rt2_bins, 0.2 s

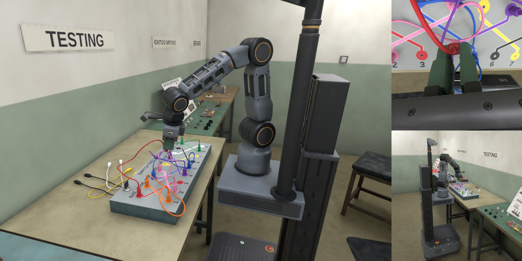R 368 195 175, 22 -15 -96, 33 -92 22, 11. Base. Camera 35 958 532, 27 -90 -34, -96 -29 2

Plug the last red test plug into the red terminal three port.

0 111 137 129 144 111 113 255 128 128 128
